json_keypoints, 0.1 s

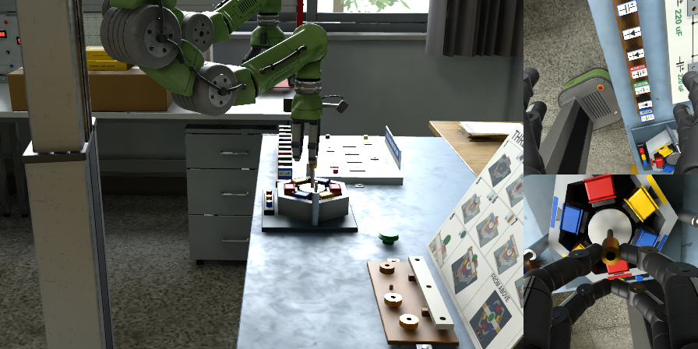R 404 41 137, -1 0 -100, -35 -94 0, 11, tips 19 -13 146, 18 14 147, -18 5 143, -18 -5 143. L 390 442 241, 0 0 -100, 88 -48 0, 126, tips 18 74 147, 18 -74 147, -18 -74 147, -18 74 147. Base. Camera 66 -1301 574, 16 93 -33, 98 -17 0
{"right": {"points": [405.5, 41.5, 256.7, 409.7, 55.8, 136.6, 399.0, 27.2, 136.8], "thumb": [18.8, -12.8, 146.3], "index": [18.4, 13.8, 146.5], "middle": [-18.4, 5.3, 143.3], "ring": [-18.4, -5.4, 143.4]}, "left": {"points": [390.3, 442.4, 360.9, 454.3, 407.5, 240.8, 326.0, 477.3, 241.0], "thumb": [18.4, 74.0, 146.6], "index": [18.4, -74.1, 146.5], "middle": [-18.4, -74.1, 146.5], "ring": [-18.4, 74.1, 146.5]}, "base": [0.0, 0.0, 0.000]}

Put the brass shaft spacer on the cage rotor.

{"right": {"points": [404.4, 41.5, 251.1, 406.8, 50.9, 131.1, 399.8, 32.2, 131.1], "thumb": [18.8, 4.8, 138.3], "index": [18.4, -11.1, 134.5], "middle": [-18.4, -9.9, 135.0], "ring": [-18.4, 10.2, 135.1]}, "left": {"points": [390.3, 442.3, 360.9, 454.3, 407.4, 240.9, 326.0, 477.3, 241.0]}, "base": [0.0, -0.1, 0.000]}
